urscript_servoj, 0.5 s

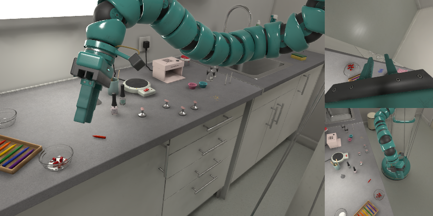R joints 60 24 -36 11 2 -34 39, 784 -168 231, 38 39 -84, 39 76 52, 32. Torso joints 760. Camera 840 279 497, -41 -78 -48, -90 43 7
servoj([1.0412, 0.4182, -0.6341, 0.1955, 0.0322, -0.5947, 0.6772])
rq_move(181)
set_torso([0.760])

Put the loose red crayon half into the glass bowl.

servoj([0.8110, 0.2958, -0.5523, 0.3371, -0.4585, -0.6624, 0.3630])
